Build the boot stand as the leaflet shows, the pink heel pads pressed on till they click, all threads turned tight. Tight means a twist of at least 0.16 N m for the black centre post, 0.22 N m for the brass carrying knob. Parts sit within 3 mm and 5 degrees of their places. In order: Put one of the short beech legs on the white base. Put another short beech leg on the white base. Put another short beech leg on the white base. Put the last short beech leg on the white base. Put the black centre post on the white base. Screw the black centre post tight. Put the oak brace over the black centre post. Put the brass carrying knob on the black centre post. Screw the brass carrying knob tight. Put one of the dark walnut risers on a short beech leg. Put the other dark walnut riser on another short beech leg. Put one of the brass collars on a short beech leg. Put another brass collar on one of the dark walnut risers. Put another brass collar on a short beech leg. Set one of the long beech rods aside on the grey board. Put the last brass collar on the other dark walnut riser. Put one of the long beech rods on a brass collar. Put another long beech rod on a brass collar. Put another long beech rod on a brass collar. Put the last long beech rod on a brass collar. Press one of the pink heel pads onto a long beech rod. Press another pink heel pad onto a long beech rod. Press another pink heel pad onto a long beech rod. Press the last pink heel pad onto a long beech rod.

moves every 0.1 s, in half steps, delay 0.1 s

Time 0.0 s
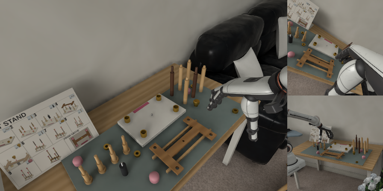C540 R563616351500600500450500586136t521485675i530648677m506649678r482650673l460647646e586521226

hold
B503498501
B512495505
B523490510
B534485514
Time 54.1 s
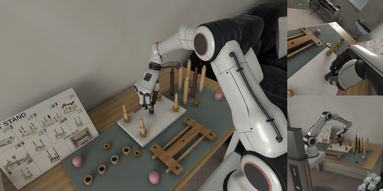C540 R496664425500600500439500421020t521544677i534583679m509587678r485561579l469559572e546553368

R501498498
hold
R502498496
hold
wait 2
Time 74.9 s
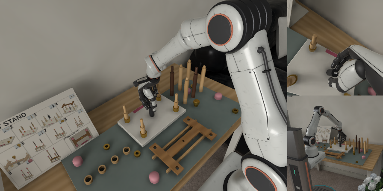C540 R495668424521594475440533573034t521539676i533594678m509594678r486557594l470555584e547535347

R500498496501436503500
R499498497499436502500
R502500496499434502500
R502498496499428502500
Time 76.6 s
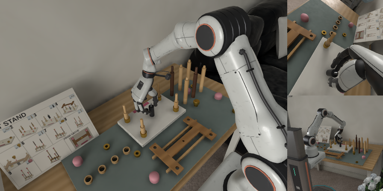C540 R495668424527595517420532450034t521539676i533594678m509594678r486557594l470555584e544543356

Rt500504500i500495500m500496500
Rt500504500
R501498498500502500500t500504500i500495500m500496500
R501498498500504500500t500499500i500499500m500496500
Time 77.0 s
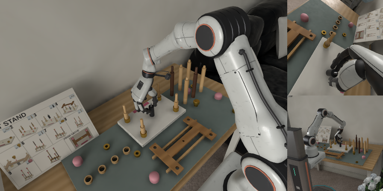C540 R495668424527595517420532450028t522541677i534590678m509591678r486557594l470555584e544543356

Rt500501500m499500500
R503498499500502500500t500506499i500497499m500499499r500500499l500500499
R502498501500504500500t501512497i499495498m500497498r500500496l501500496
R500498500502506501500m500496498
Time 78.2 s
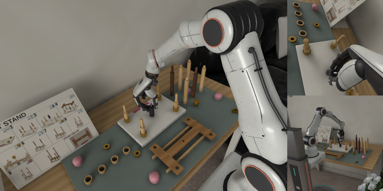C540 R495668425530595489410532529025t521543676i534588678m509589678r486558582l470558574e547538350

R504498502503564499500r499502498l500501498
R506498501501560498500
R506498501501562498500
R506498501501562498500
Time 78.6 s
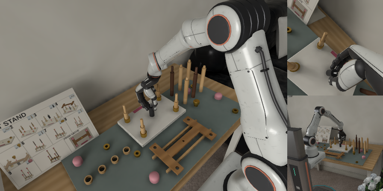C540 R495668425521595476435532569025t521543676i534588678m509589678r486560580l469559572e548535347

R504498500502560496500
R505498498500558496500
R505498498499560497500
R507500499499562497500
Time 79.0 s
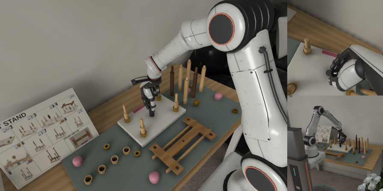C540 R495668425507595469473532591025t521543676i534588678m509589678r486560580l469559572e547534345

R506500497499564497500
R506498497499568497500
R507500495497576496500
R507500495497586496500
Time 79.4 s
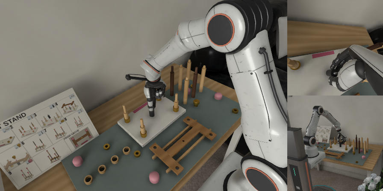C540 R495668425493595469515532594025t521543676i534588678m509589678r486560580l469559572e546534344

R508500493497594496500
R506500492496602498500
R505500491496606498500
R503498490496606498500
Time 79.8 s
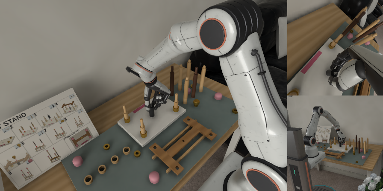C540 R496668425472594483579533552025t521543676i534588678m509589678r486560580l469559572e540537346

R501500489497608501500
R501500489497606501500
R498498490497608501500
R496500491496608503500
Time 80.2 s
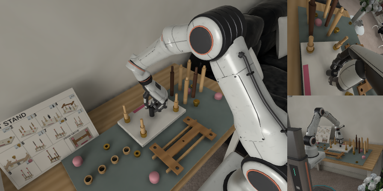C540 R496668424468594506593533487025t521543676i534588678m509589678r486560580l469559572e537541349

R496500491496608503500
R495498493498606504500
R494498494498588504500
R497498496498560504500
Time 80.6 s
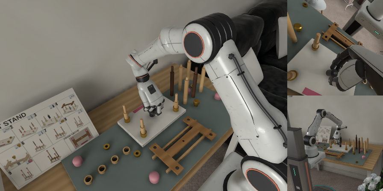C540 R496668424485595529546533417025t521543676i534588678m509589678r486560580l469559572e537546356

R499498497500532504500
R499498497500512504500
R501498498501502503500
hold
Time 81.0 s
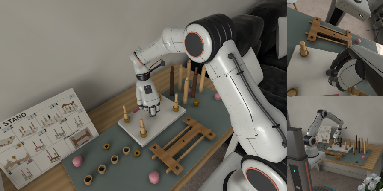C540 R495668424491595531526532409025t521543676i534588678m509589678r486560580l469559572e537547357

Rt501514496r500501499l500501500
R501498498502498501500t501507499i499497499m500497499r500501500
R501498498502496501500t500499500i500501500m500501500r500499500l500499500
R501498498500488500500r500499500l500499500
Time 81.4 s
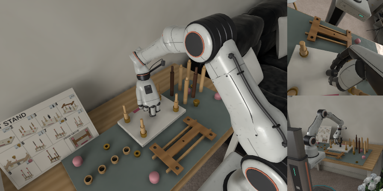C540 R495668424490595531527533409025t521543676i534588678m509589678r486561579l468560572e537546356

R503498499500480500500t500499500i500502500m500502500
R504500502502462501500t500498500i500502500m500503500
R506498501502438501500t500497500i500503500m500504500l501500500
R507498504500418500500
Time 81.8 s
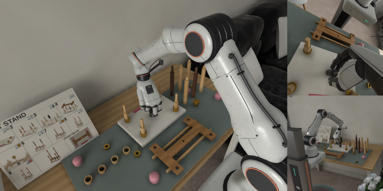C540 R495668424483594528547533418031t521540677i534591678m509592678r486559580l468559572e537545355

R507498504501404498500t500499500i500502500r500500502l501500501
R506498506501398498500t500501500i500502500r500497504l501498505
R503498506501396498500t500501500r500498508
R502498508501396498500r500499506l501498508
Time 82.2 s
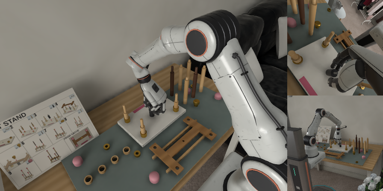C540 R496668424468594509590534471034t521539677i534594678m509594678r486558583l469557575e537542350

R501498507503394499500r500500504
R501498507503394499500r500500503l500500504
R499498506503394499500r500500503l501500503
R497498505503396499500r500500503
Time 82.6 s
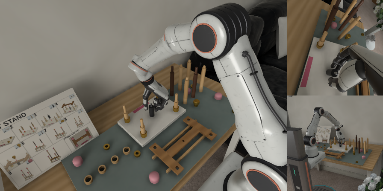C540 R496668424471594483582534546034t521539677i534594678m509594678r486557589l469556582e541537346

R495496504502398501500r500500503l501500502
R496496503502406501500r500500503l500500501
R496496503504414502500
R497498501504422502500
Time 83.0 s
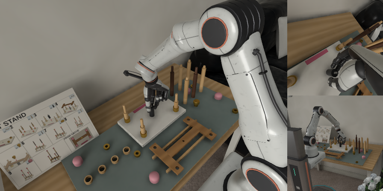C540 R495668425491594468528533590034t522539677i534594678m509594678r486557593l470556584e544535344

R497498501502430501500
R497496501501436503500
R496496498501438503500
R498496499501440503500
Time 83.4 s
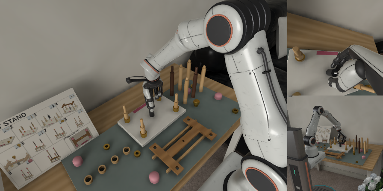C540 R495668425509595468478533592034t522539677i534594678m509594678r486557594l470556584e546535345

R496498498500438504500
R496498498498440504500
R499498497499440502500
R499498497499438502500
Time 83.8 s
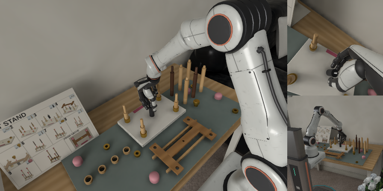C540 R495668425522595476438533571034t522539677i534594678m509594678r486557594l470556584e547536347

R498498495499438502500
R498498495498438504500
R498498495498432504500
R501498494499426502500
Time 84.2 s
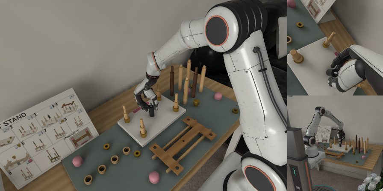C540 R495668425531595490411532533034t521539677i534594678m509594678r486557594l470556584e547538350

R501498494497424501500
R501498494497418501500
R502500492497414501500
R504500493497430501500
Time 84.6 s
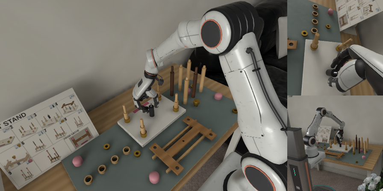C540 R495668424532594507407533484034t522539677i534594678m509594678r486557594l470556584e546540353

R503500495497452501500
R501498498498476499500
hold
R503500499498500499500
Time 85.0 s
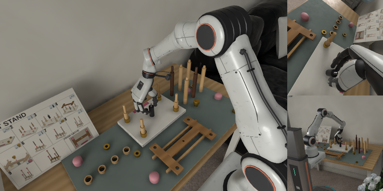C540 R495668424526594519421533448034t521539677i534594678m509594678r486557594l470556584e544543356

hold
hold
R500496500500502500500t500503500i500498500m500498500
R500498500500504500500t500506500i500495500m500495500
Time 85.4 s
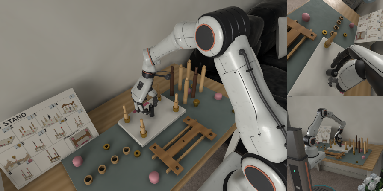C540 R495668424527595519421532448034t522539677i534594678m509594678r486557594l470556584e544543356

R501498498i500495500
R501498498500502500500t499500500i500495500m500495500
R501498498500502500500t500499500i500499500m500495500
R501498498500504500500t500505498i499498499m500499499
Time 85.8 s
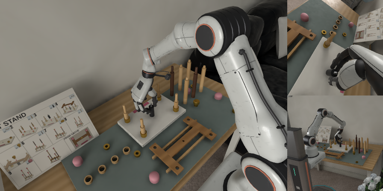C540 R495668424527595518420533450027t521542677i534590678m509590678r486557594l470556584e544543356

R503498499500504500500t501512497i499496498m500498498r500500497l501500498
R503498499500508500500t502517496i499494498m500496497r500500496l501501496
R500498500500524500500t502512497i499495499m500495498r500500496
R499498502500546500500r500500496l501501496
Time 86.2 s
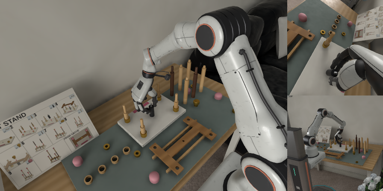C540 R495668424528595516418532453025t521543676i534589678m509590678r486557591l470556582e544543356

R499498502500566500500t502512497i499494499m500493498r500500496l501501497
R500498504502580501500t502514496r500501496l500501497
R500498504502584501500t502516496i499493498m500492497r500501496l500500497
R503498504503578499500r500501496l500501497
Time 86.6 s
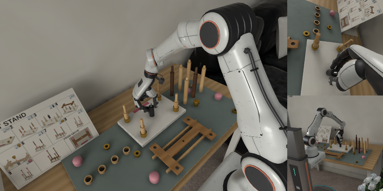C540 R495668425532595501405532495025t521543676i534589678m509590678r486557586l470558578e546540353

R503498504503572499500r499501496l500501497
R504498502503570499500r499501497l500501497
R504498502501566498500
R504498502501562498500r500502498l500501498
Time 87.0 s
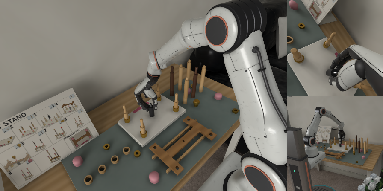C540 R495668425526595481421532553025t521543676i534588678m509590678r486558581l469559574e548536349

R504498500501560498500
R504498500502560496500
R504500500502560496500
R504498500501560498500
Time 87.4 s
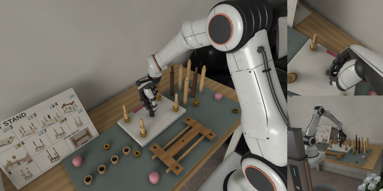C540 R495668425515595471454532583025t521543677i534588678m509590678r486560580l469560572e547535346

R505498498499562497500
R505500498499564497500
R505500498499566497500
R506498497499570497500t504516496r499501499
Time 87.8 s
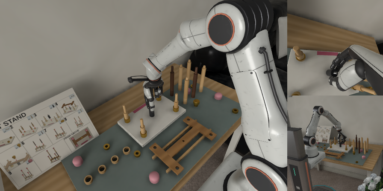C540 R495668425499595468498532595025t520543677i534588678m509590678r486560580l469560572e546534344

R506500497499578497500
R506500497499582497500
R506498494497592496500
R506498494496602498500
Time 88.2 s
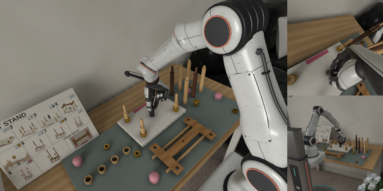C540 R496668425480594474552533579025t521543677i534589678m509590678r485561579l469560572e543536344

R505500491498608499500
R505500491498608499500
R502500492496610500500
R500498491496608500500
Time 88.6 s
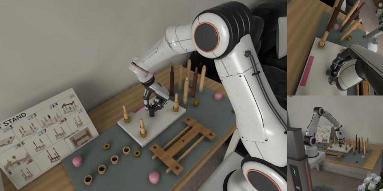C540 R496668424467594496593533515025t522543677i534589678m509590678r485561579l469560572e538540348

R498498490497610501500
R498500492497608501500
R497500494496610503500
R497498494498608504500
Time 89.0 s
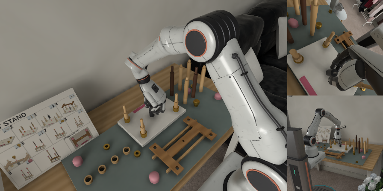C540 R495668424473595519579533448025t522543677i534589678m509590678r485561579l469560572e536544353

R496498495499586502500
R497498496499558502500
R501498498500530504500t501515496
R504498497500510504500
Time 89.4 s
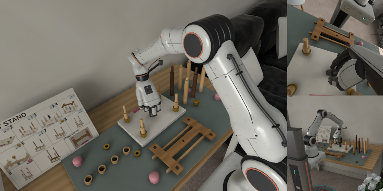C540 R495668424490595531531532411025t522543677i534589678m509589678r485561579l469560572e537547356

hold
R501498498
Rt502514496i499494498
Rt501506499i499497500m500497499
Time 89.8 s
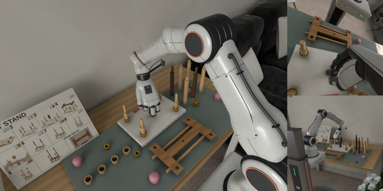C540 R495668424490595531526532409025t521543677i534589678m509589678r485561579l469560572e537547357

R502498496502496501500t500499500i500501500m500501500
R504498497502488501500t500499500
R503500499500478500500t500499500i500502500m500503500
R504498500500460500500t500499500i500503500m500503500
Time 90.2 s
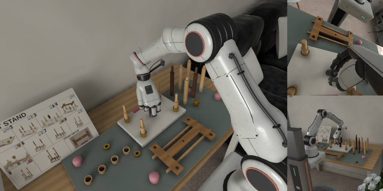C540 R495669424487594530535533412028t521541677i534590678m509591678r485561579l469560572e537546356

R505498503500436500500t500498500i500504500m500503500
R507498504500416500500t500497500
R507500504503404499500r500499502l500499502
R504498505503396499500t500499500r501498506l500499504
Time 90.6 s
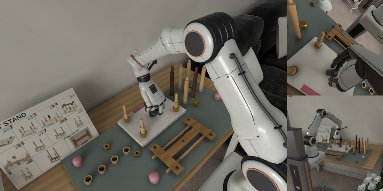C540 R496669424471594518578534447035t521538677i534594678m509594678r485560580l468560572e537544353

R503498506501394498500t500501500r501498505l500498506
R502498508501394498500r501498509l501497508
R501498507503396499500r500499506l501498505
R499496506503394499500r499500505
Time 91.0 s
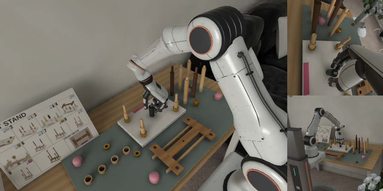C540 R496669424467594492592534520034t521539677i534594678m509594678r487557589l469556581e539539348

R499496506503394499500r499500503l501500502
R497498505503398499500r500500503l501500502
R495496504502400501500l501500502
R495496504502406501500r500500502l500499502
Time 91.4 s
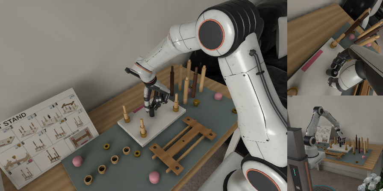C540 R495669424481594473557533575034t521539677i534594678m509594678r486558592l470556583e542536345

R496496503504416502500
R497498501503424504500
R497498501501430503500l501500500
R496496503501436503500
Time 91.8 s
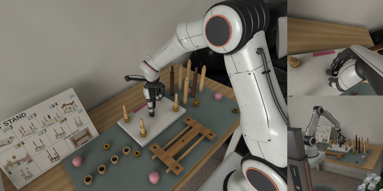C540 R495669424503594467494533594034t521539677i534594678m509594678r486557594l469555585e546535345

R496496500501438503500
R498496499501440503500
R496496498501440503500
R497498496501440503500
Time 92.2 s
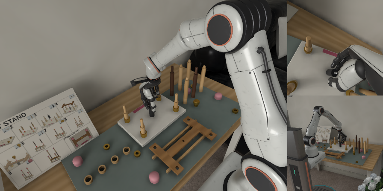C540 R495668425518594472451533581034t521539677i534594678m509594678r486557594l470555584e547535346

R499498497500442504500
R499498497498440504500
R497498496499438502500
R498498495499436502500
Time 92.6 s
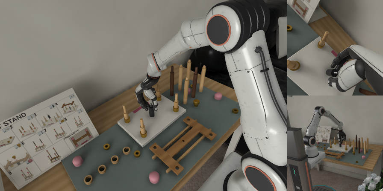C540 R495668425528595484420533550034t521539677i534594678m509594678r486557594l470555584e547536349

R498498495499434502500
R500498496497428501500
R501500494497422501500
R501498494496416503500
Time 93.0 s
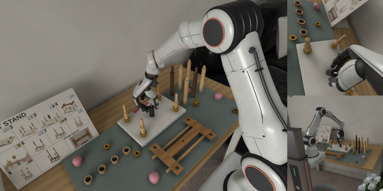C540 R495668424533594502406533500034t521539677i534594678m509594678r486557594l470555584e546539352

R502500492497414501500
R503498495497428501500
R503498495497448501500
R503498499498470499500
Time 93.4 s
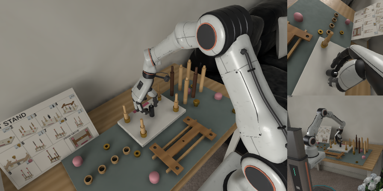C540 R495668424527595517418532454034t521539677i534594678m509594678r486557594l470555584e544542355

R501500498498490499500
hold
R503498499
hold
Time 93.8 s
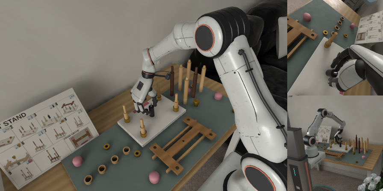C540 R495668424526595519422532446034t521539677i534594678m509594678r486557594l470555584e544543356

hold
Rt500505500i500496500m500497500
R500498500500502500500t500506500i500495500m500495500
Rt500506500i500495500
R501498498500502500500t500501499i500495500m500495500
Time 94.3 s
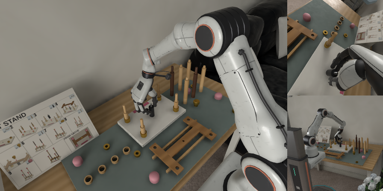C540 R495668424526595519421532447027t522542677i534590678m509590678r486557594l470555584e544543356

R501498498500504500500t500504499i499499500m500499500
Rt501517496i498493498m500494498r500500498l500500498
R503498499500504500500t503530491i498488496m499489495r500500496l501500496
R501498498500508500500t504538486i497483494m499483493r500500496
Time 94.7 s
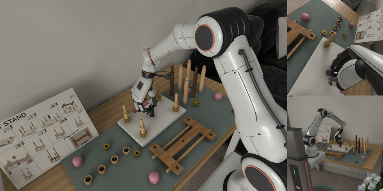C540 R495668424527595518420532449025t521543677i534589678m509589678r486557593l470556583e544543356

R500500500500526500500m499483492r500500496l501501496
R499498502501546498500t504537486i497483494m499481492r500500496l501501496
R498498504501566498500r500500496
R500498504501580498500r500501496l500501497
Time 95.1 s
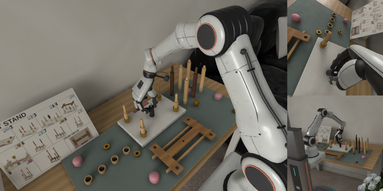C540 R495668424530595509410532471023t521544677i533588678m508589678r486557587l470557578e545541355

R502498505503582499500r500501496l500501497
R502500505504578497500
R503498504502574496500r499501496l500501497
R503498504502570496500
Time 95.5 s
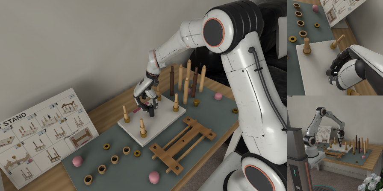C540 R495668425530595492408531522023t521544677i533588678m508589678r486558583l470558575e547539352

R504498502502564496500
R504500502502560496500r500502499l500501499
R505500503502560496500
R506498501500560496500
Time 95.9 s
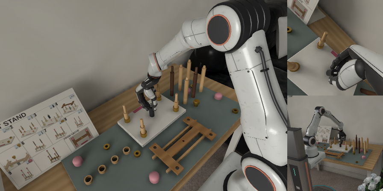C540 R495668425521595476434531569023t521544677i533587678m508589678r486559580l469559572e548535347

R506500501500560496500t503537486r499502499
R506500501499560497500
R507498499497560496500
R507500499497562496500
